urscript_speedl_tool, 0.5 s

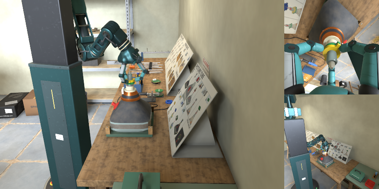R -65 356 1095, 0 100 0, -100 0 -3, 42, tips 0 -30 136, 25 14 136, -25 15 136. Base. Camera 1332, -1 36 93, 100 3 0

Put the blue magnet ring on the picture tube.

speedl(in_tool([0.000, 0.000, -0.016, 0.00, 0.00, 0.00]), a=5)
rq_move(175)
set_thumb([0.000, 0.000, 0.000])
set_index([0.002, 0.002, 0.000])
set_middle([0.000, 0.000, 0.000])
set_base([0.000, 0.000, 0.000])
